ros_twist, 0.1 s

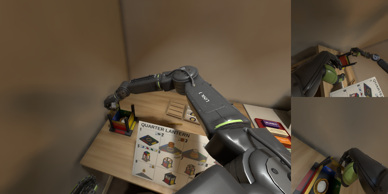R 608 -62 146, 5 0 -100, 69 72 3, 1, tips 18 35 106, 19 56 108, 7 45 62, -10 43 56, -22 42 51. L 272 100 151, 42 -90 8, -88 -39 26, 26, tips 15 -27 124, 21 -67 125, 4 -67 126, -12 -68 122, -27 -70 109. Base. Camera 96 -38 678, 67 -34 -66, -45 -89 0

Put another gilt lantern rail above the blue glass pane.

right_twist: {linear: {x: -0.001, y: -0.003, z: -0.120}, angular: {x: 0.00, y: 0.00, z: 0.00}}
right_gripper: {position: 0.000}
right_thumb: {thumb_x: 0.000, thumb_y: 0.000, thumb_z: 0.000}
right_index: {index_x: 0.000, index_y: 0.000, index_z: 0.000}
right_middle: {middle_x: 0.000, middle_y: 0.000, middle_z: 0.000}
right_ring: {ring_x: 0.000, ring_y: 0.000, ring_z: 0.000}
right_little: {little_x: 0.000, little_y: 0.000, little_z: 0.000}
left_twist: {linear: {x: 0.000, y: 0.000, z: 0.000}, angular: {x: 0.00, y: 0.00, z: 0.00}}
left_gripper: {position: 0.025}
left_thumb: {thumb_x: 0.000, thumb_y: 0.000, thumb_z: 0.000}
left_index: {index_x: 0.000, index_y: 0.000, index_z: 0.000}
left_middle: {middle_x: 0.000, middle_y: 0.000, middle_z: 0.000}
left_ring: {ring_x: 0.000, ring_y: 0.000, ring_z: 0.000}
left_little: {little_x: 0.000, little_y: 0.000, little_z: 0.000}
cmd_vel: {linear: {x: 0.000, y: 0.000}, angular: {z: 0.00}}
